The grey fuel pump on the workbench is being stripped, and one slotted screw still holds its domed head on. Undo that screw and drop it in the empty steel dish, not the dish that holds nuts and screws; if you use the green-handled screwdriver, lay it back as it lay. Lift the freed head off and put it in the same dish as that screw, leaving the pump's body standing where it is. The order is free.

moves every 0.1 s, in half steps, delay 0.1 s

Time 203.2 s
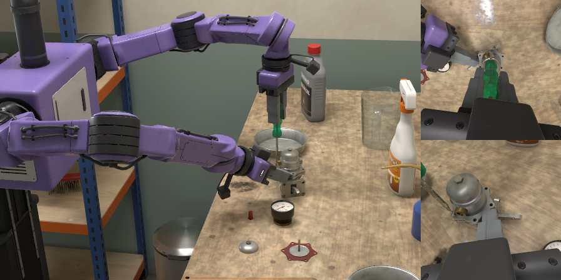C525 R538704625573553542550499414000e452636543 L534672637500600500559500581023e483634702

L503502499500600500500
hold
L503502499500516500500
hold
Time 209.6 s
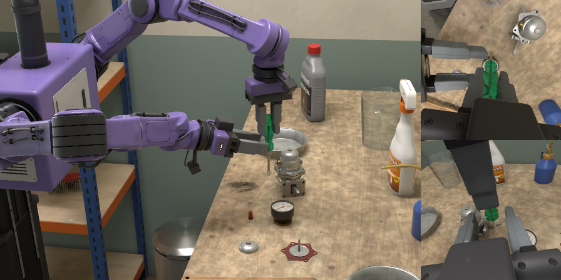C525 R525676612591531527528500404042e439627528 L527668613500600500596500528023e461604665

R520506505500500500460 L498498499
R504500500500500500460
R498498499500500500467
hold
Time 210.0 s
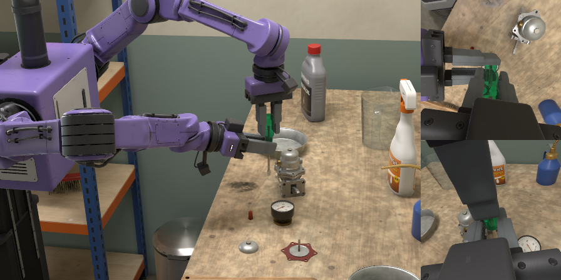C525 R529677613591531527528500404021e442628531 L527668613500600500596500528023e461604665

hold
hold
hold
hold
L500500500500500500511
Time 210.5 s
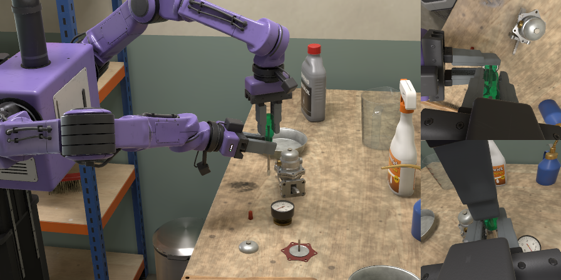C525 R529677614591531527528500404021e442628531 L527668613500600500596500528023e461604665

hold
hold
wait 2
R500500500
L500500500488500496500e488482510
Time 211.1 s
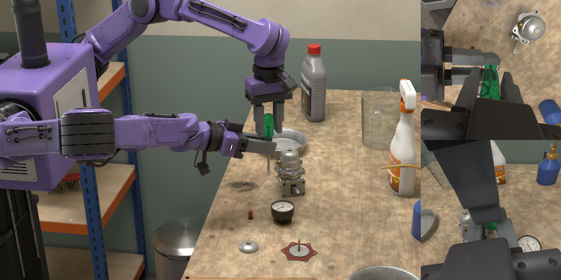C525 R529677614591531527528500404021e442628531 L527668613500600500596500528034e461604665

L501498498469500491500
L502494496450500484500
L499490497440500481500
L499488497438500480500
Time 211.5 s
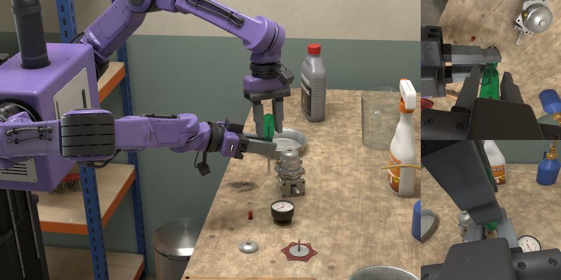C525 R529677614591531527528500404021e442628531 L527668612505598481596500528034e459599670

L498490499438500480500
L501492498437500482500
L500494500436500481500
L499494502436500481500
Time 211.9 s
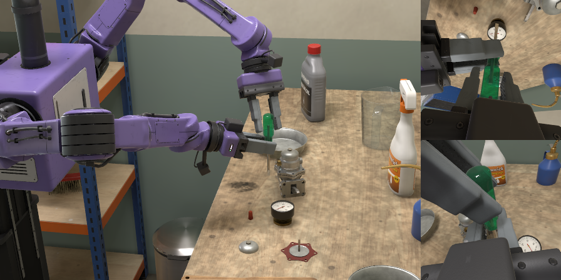C525 R529677614591531527528500404021e442628531 L527667612515583447596500528034e457592688

L497494505436500481500
L499494506447500485500
hold
L501498503487500495466
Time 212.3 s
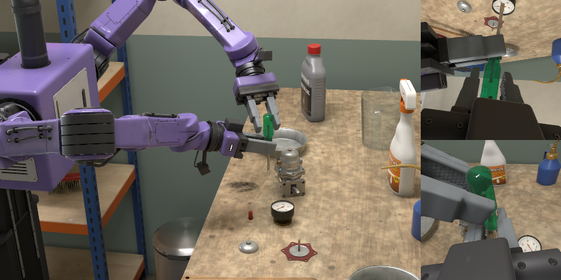C525 R529677614591531527528500404021e442628531 L527666613523558422596500528034e463600712

hold
hold
hold
hold
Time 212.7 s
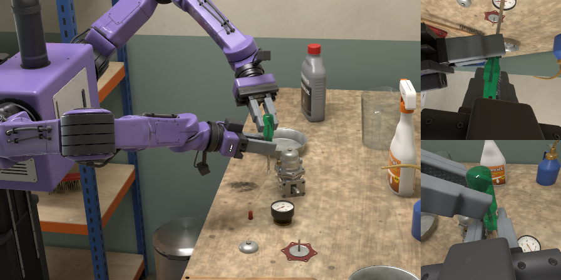C525 R529677614591531527528500404021e442628531 L527665612523556420596500528022e464603716

hold
hold
hold
hold
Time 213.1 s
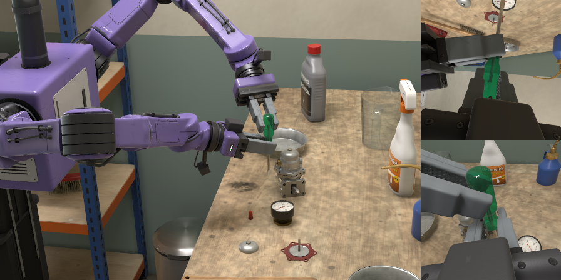C525 R529677614591531527528500404021e442628531 L527666613523556420596500528022e464604716

hold
L497498501
L496498500
hold
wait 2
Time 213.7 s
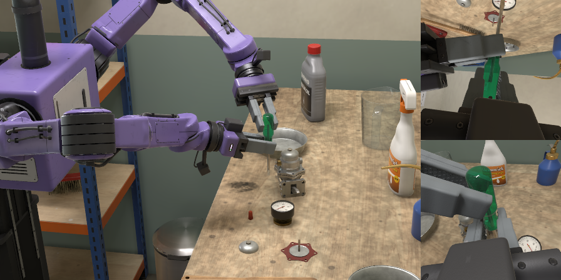C525 R529677614591531527528500404021e442628531 L527665613523556420596500528022e464603716

R503500499500500500500
hold
R503500499500500500517
hold
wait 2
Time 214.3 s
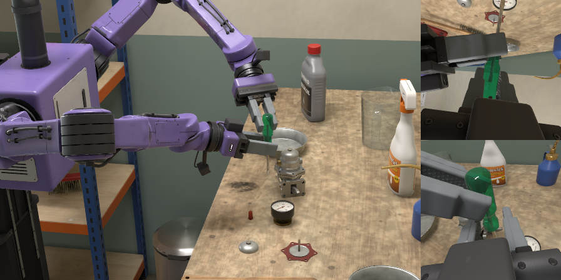C525 R529677614591531527528500404038e442628531 L527665613523556420596500528022e464603716

hold
hold
R490498497
R469490491
R447484480500500500462e470492467 L504504497507506495500
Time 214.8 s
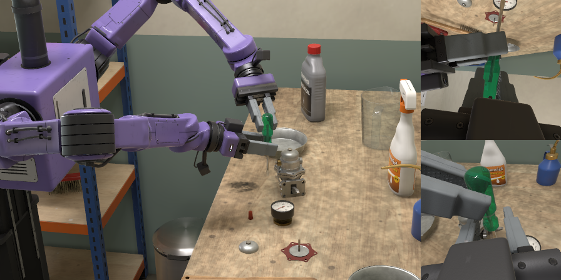C525 R529677614591531527528500404038e442628531 L527665613523556420596500528022e464603716

R437482469 L512514490521522481500e513502469
R438486453 L522528482536540469500
R446496437 L528536476544550462500
R453506420 L531538473546552458500
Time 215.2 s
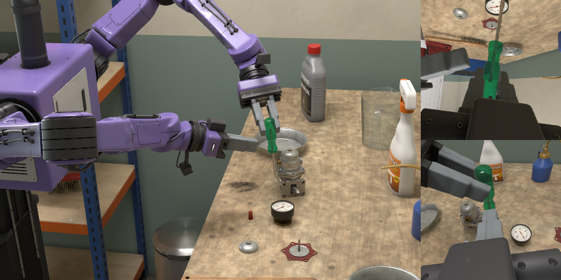C525 R518674608591531527528500404000e436626524 L529668611518563425598486512022e465604712

R456514409 L532538476546552458500
R457514402 L531536478546554458500
R459516399e394542431 L532534480546554458500
R461516400e385552435 L533534479547554456500
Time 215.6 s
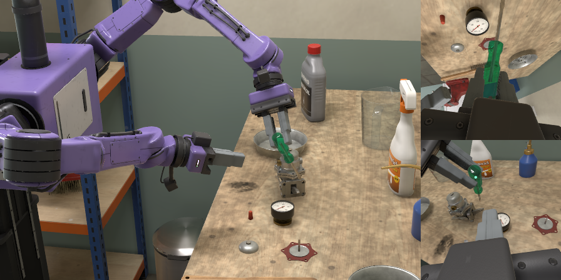C525 R511676593591531527528500404000e421629512 L535675607514578439589464474022e469605698

R461518400 L536534478547552456500
R466518411 L538534479547552456500
R477510444 L537534480548552459500
R489504477 L537532480546552458500
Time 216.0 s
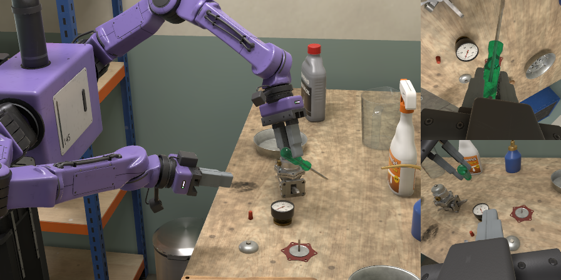C525 R504679576591531527528500404000e401638503 L541681603519588457564456437022e471609684

L539532480546552458500
L541532480547554456500
L542530479547554456500
L539528475547554456500
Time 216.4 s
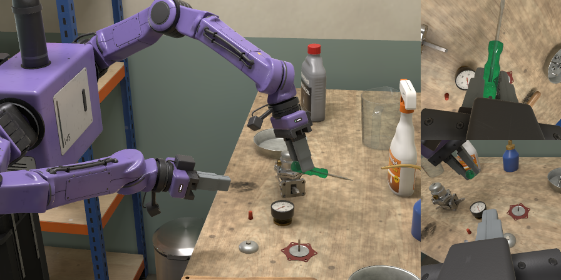C525 R503680575591531527528500404000e397640502 L548687599531592474529465411022e472615671

L539528475546552458500
L540532478543550459500
L541544480536542464500
L539562484528534471500
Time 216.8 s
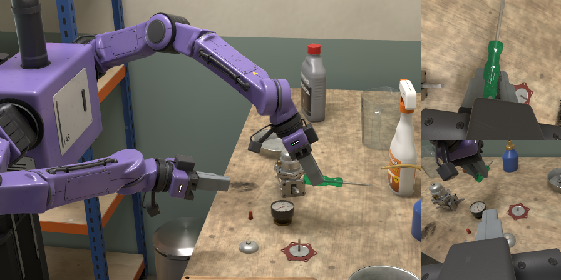C525 R503680574591531527528500404000e397640502 L554692595547587486493488401022e470622660

L536584487518520482500
R500500500 L531594491509512491500
L523592494
L517576497
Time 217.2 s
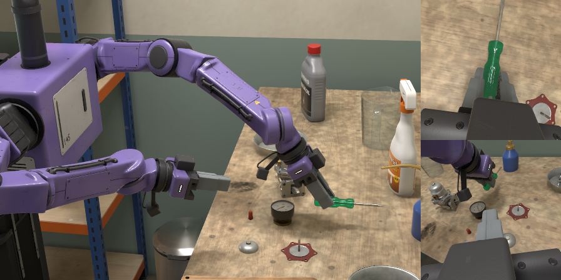C525 R503680574591531527528500404000e397640502 L560706592554584489479500402022e471635654

L510556498
L504534500
L502518501
hold
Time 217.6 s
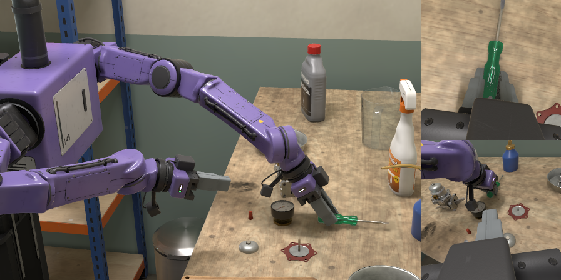C525 R503680574591531527528500404000e397640502 L562715592554583489479500402022e471647652

hold
hold
L500498500500500500520
hold
hold
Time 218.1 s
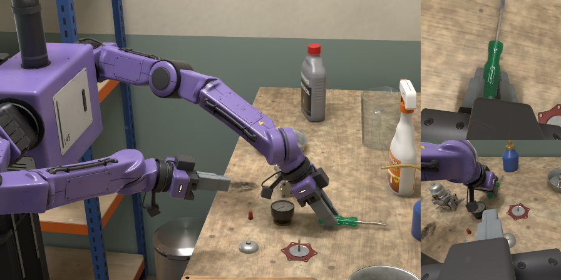C525 R503680574591531527528500404000e397640502 L562716592554583489479500402031e471648652

hold
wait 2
L497498501
L495476502
L491444504500500500475e505434516
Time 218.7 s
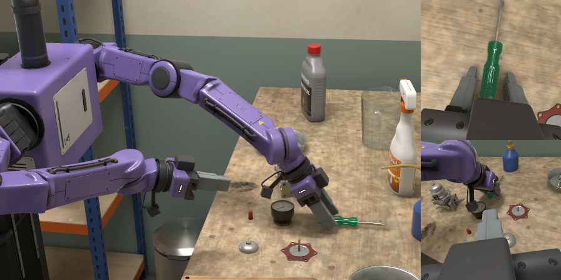C525 R503680574591531527528500404000e397640502 L562715592554583489479500402042e471648652

L487414509e504408524
L483402516
L481398524500500500500
L481396533
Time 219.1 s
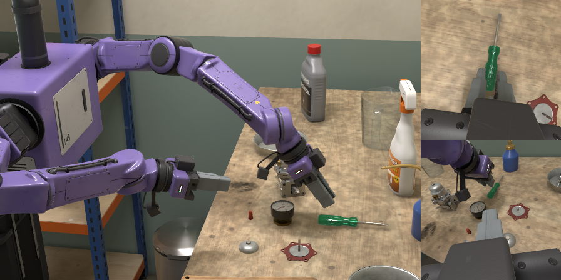C525 R503680574591531527528500404000e397640502 L560702594554583488479500402017e472635655

L477404542500502500500
R501500503 L469416552501504503500
R516508526498496504500 L461436563501510503500
R536520558496492509500 L454456573501516503500e481414582
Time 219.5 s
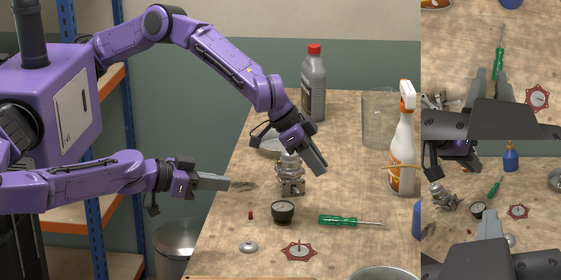C525 R503680575591531527528500404000e397640502 L556686601555583488478500403017e468616662

R553530587494488513500 L445478582502522505500
R560534599493486514500 L439496590502526505500
R559534601493484514500 L434506595502528505500
R555532599495484515500e609472573 L431508593502530505500
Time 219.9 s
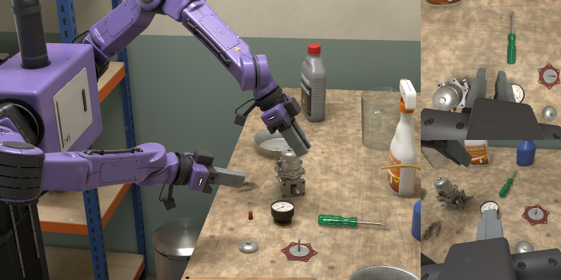C525 R512685588587538532535499406000e414633508 L547682615551584481465501406017e465602677

R553532599495484515500 L427508591504530506500
R556534598495484515500 L429508592504530506500
R558534599493484514500 L433510594504528506500
R558534599493484514500 L436512591502528505500
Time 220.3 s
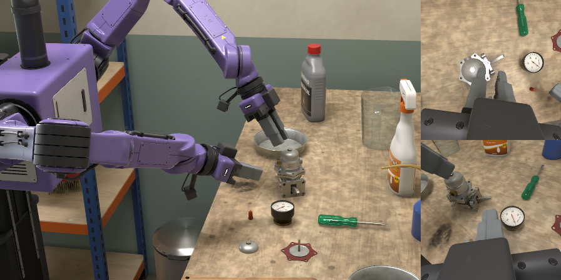C525 R522691605579547538544499410000e433628521 L535683631545585474449501414017e460595696

R553534590494486513500 L448524572502524505500e486512598
R552536575496490509500 L463538551500518504500e501520570
R548538556497494505500 L486556524501510503500e519522525
R546542539 L504566504e529520488
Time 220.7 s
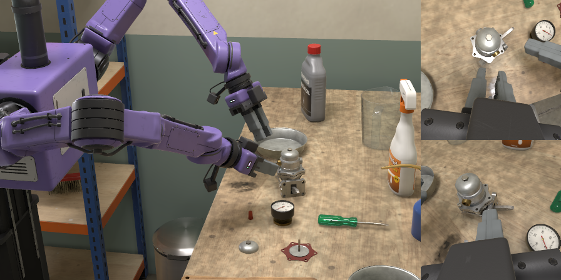C525 R532697620573554542551499414000e446626538 L526687643540586469438500422017e457595713

R532532521 L510554494e526516475
R516518508 L508530493e516510481
Le505504494
L497500501
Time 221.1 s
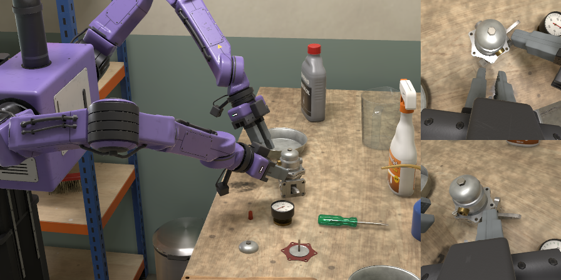C525 R537702624572555543551500414000e451630545 L528695642539587469437500422017e461598711

hold
R500502500
R504508500 L507512495
R506516501 L514524489
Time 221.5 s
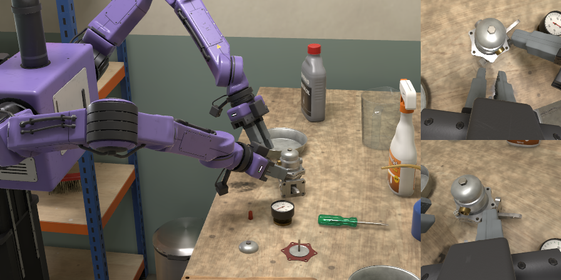C525 R537702624572554543551500414000e451630545 L528695643539586469437500422017e461598711

R505520503 L516532486
R505524503 L516532486
R504518502 L514526489
L512522490
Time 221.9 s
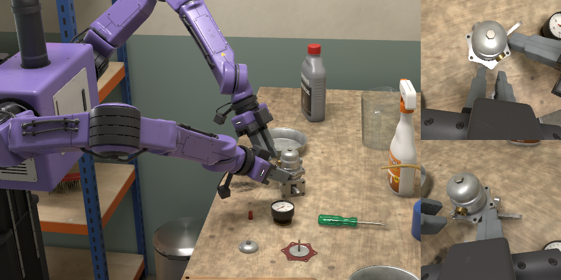C525 R538704625573554543551499414000e452632545 L530700640539587469437500422017e464600707

L510514494
L508510497
hold
hold
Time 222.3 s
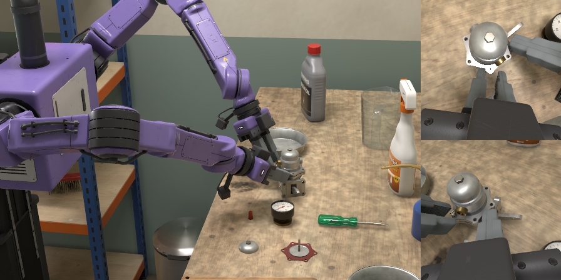C525 R538704625573553543551499414000e452634545 L531702639539586469437500422017e466602704

L502500501500500500497
hold
hold
L503502499501500503497
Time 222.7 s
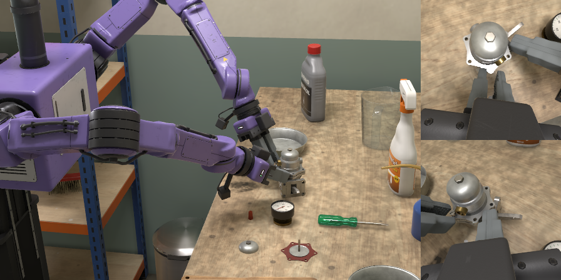C525 R538704625573553543551499414000e452634545 L531702639539586469437500422014e466602704

hold
L503502499500500500497
hold
L503502499500502500497
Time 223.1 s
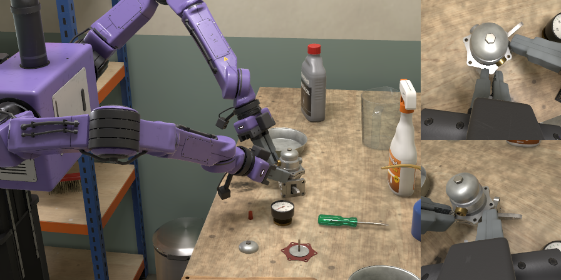C525 R538704625573553543551499414000e452634545 L531702639539587469437500422008e466602705

hold
hold
hold
hold
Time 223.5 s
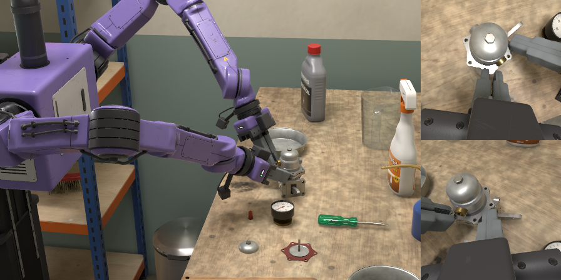C525 R538704625573553543551499414000e452634545 L531702639539587469437500423007e466602705

hold
L503496499
L503486499
L502478501
L498474504
L491470509
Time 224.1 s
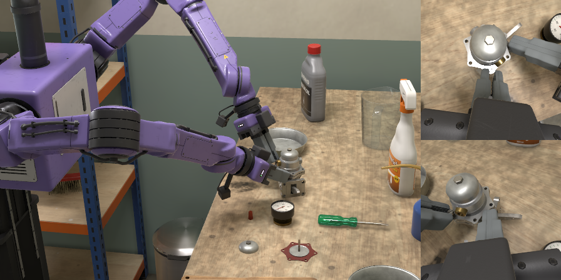C525 R538704625573553543551499414000e452634545 L531700639539587469437500423007e466602706

L483466516
L484470514
hold
hold
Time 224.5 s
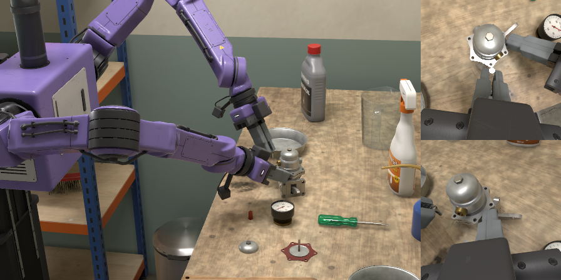C525 R538704625573553543551499414000e452634545 L529695641539587468437500423007e462599710

hold
hold
hold
L504502500
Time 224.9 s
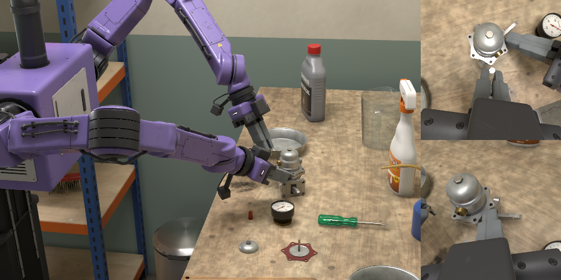C525 R538704625573553543551499414000e452634545 L528694642539587469437500423007e461599711

L506504501
hold
L506502501
hold
hold
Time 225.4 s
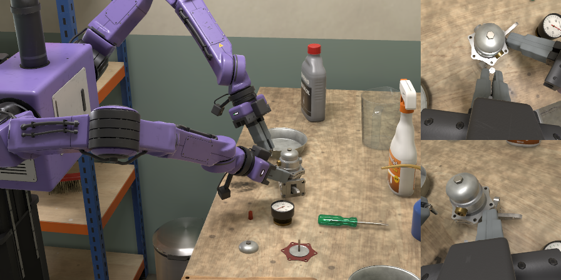C525 R538704625573553543551499414000e452634545 L529694642539587469437500423007e462599711

hold
L501494534
L503488571
L516496602
L531510612e486542594
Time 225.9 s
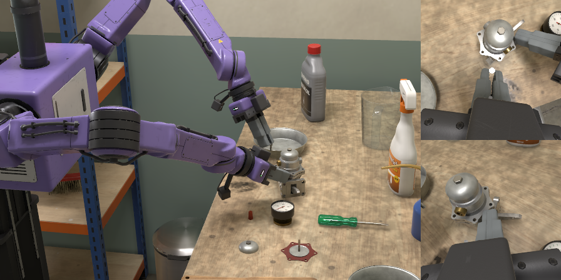C525 R538704624573553543551500414000e452634545 L529692649539587469437500423007e460599715

L545522615e493556590
L551526613e494562584
L552526614e490562573
L549528612e490560564
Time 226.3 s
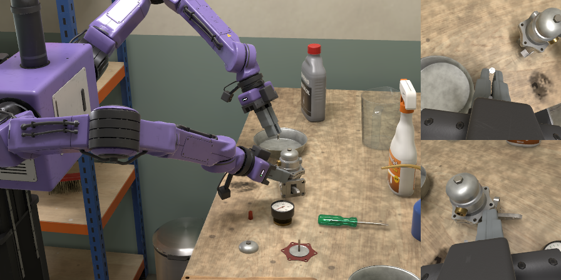C525 R538704625573553543551499414000e452634545 L536695668539587468436500423007e458607731

L544536600e495558551
L536548583
L527566554
L515576528
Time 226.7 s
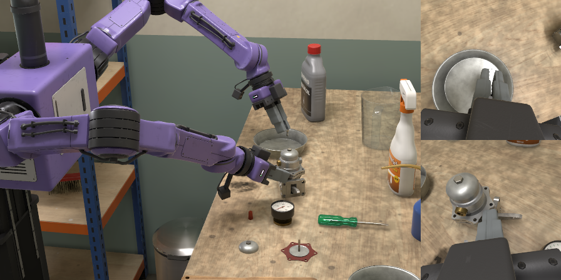C525 R538704625573553543551499414000e452634545 L543702685538587468436500423007e457618741

L507572508
L504558502
L502534501
L502516501500498500515
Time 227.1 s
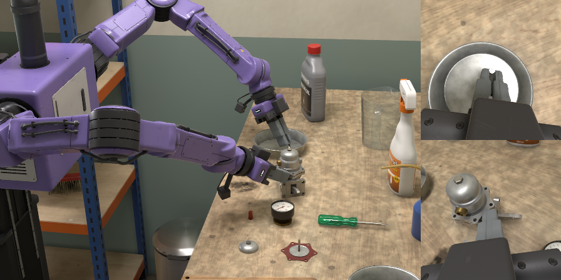C525 R538704625573553543551499414000e452634545 L544713687538587468436500423007e461623741

hold
hold
hold
hold
hold
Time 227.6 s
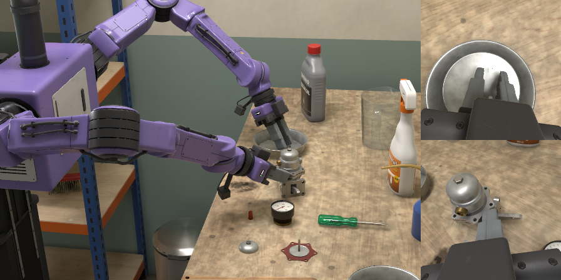C525 R538704625573553543551499414000e452634545 L544714687539587469437500422022e461623740

L503466499
L502430496500502500540
L502408483502510501540e477478511
L498414463505520503540e488484501
L497430438506534505520
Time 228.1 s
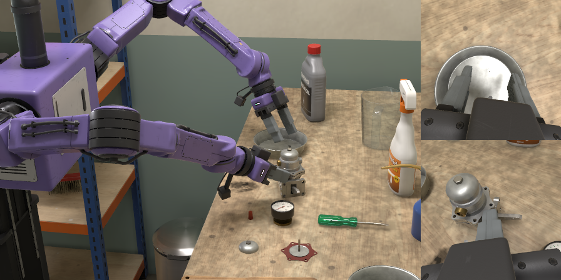C525 R538704625573553543551499414000e452634545 L544705686539587468436500423062e458620741

L495444417510544507500
L492454404512552508500
L491458397512556508500
L491458397510556507500
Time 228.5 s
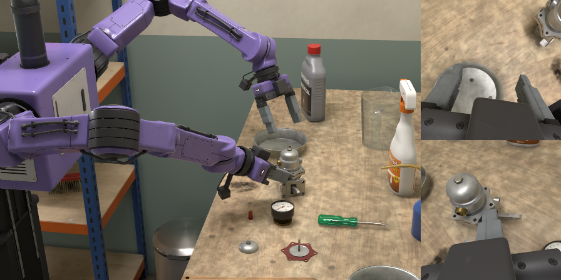C525 R538704625573553543551499414000e452634545 L542693674528590466420502440082e461618737

L491458397510556507500
L492464400510552507500
L497472400510546507500
L505490397506532505500e541508418
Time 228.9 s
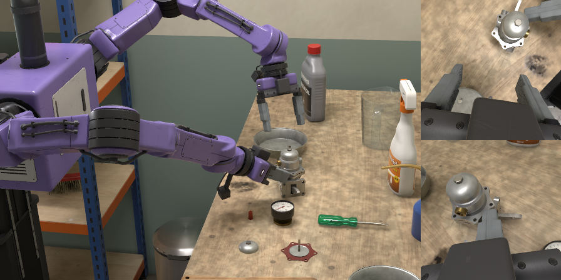C525 R538704625573553543551499414000e452634545 L540686656512593465405501470082e469616725

L512506401504518502500e537514422
L511514429
hold
hold
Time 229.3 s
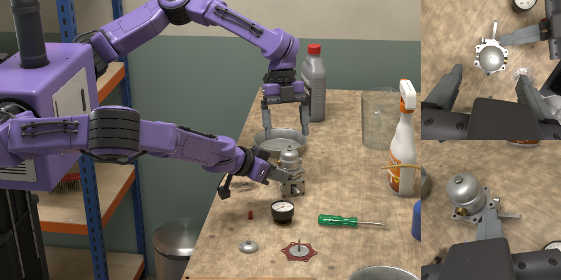C525 R538704625573553543551499414000e452634545 L540685640505594467401500485082e475618711

hold
hold
L505526494
L507550486
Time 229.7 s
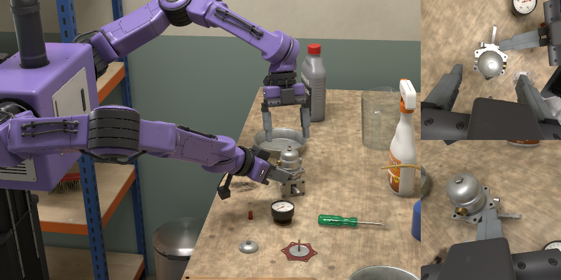C525 R538704625573553543551499414000e452634545 L540686639506594467401500484082e475618710

L507566481
L507566481
L506556483
L505544487
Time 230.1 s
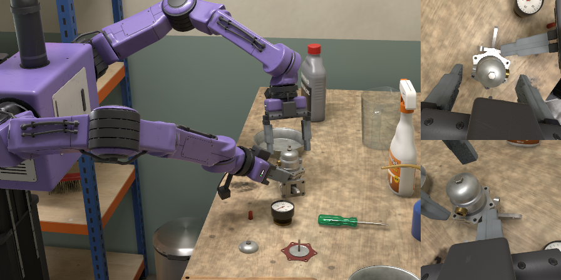C525 R538704625573553543551499414000e452634545 L541694636505594467401500484082e478621708

L504528493
hold
hold
hold
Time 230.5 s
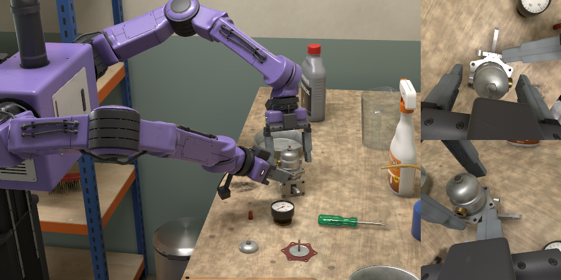C525 R538704625573553543551499414000e452634545 L541700634506594467401500484082e479624706

L503502499500500500460
L503502499500500500460
L503502499500500500460
L503502499499500502490
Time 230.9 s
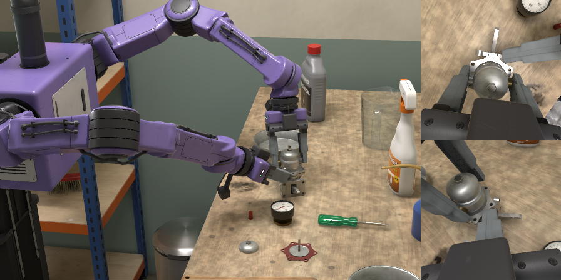C525 R538704625573553543551499414000e452634545 L541700634506594467401501484061e479624706

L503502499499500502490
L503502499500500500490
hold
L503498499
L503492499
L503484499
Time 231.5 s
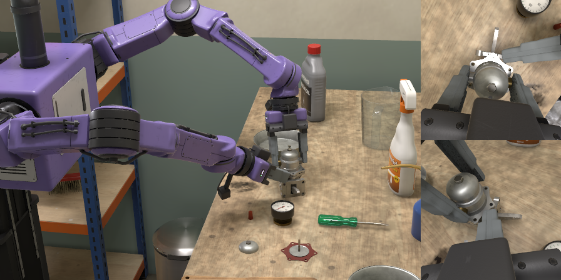C525 R538704625573553543551499414000e452634545 L541700634506594467401500484062e479624706

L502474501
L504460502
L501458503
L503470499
